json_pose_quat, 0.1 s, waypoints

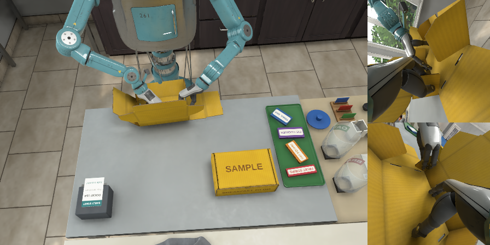R 473 -23 795, 3 2 -100, 71 70 4, 96, tips 14 -13 122, 21 104 124, 5 104 125. L 494 115 819, 47 -12 -87, -2 99 -15, 0, tips 12 -37 123, 20 -50 125, 4 -49 125. Base. Camera 1278 121 1950, -54 -2 -84, 5 100 -5
{"right": {"position": [0.473, -0.023, 0.795], "rotation": [0.009, 0.385, 0.923, 0.016], "gripper": 0.096, "thumb": [0.014, -0.013, 0.122], "index": [0.021, 0.104, 0.124], "middle": [0.005, 0.104, 0.125]}, "left": {"position": [0.494, 0.115, 0.819], "rotation": [0.243, -0.028, 0.967, -0.069], "gripper": 0.000, "thumb": [0.012, -0.037, 0.123], "index": [0.020, -0.050, 0.125], "middle": [0.004, -0.049, 0.125]}, "base": [0.000, 0.000, 0.000]}

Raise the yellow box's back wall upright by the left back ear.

{"right": {"position": [0.474, -0.029, 0.777], "rotation": [0.003, 0.393, 0.919, 0.009], "gripper": 0.087, "thumb": [0.017, -0.005, 0.124], "index": [0.021, 0.105, 0.125], "middle": [0.002, 0.101, 0.127]}, "left": {"position": [0.495, 0.116, 0.804], "rotation": [0.232, -0.027, 0.970, -0.066], "gripper": 0.001, "thumb": [0.019, -0.051, 0.119], "index": [0.020, -0.039, 0.121], "middle": [0.004, -0.045, 0.123]}, "base": [0.000, 0.000, -0.001]}
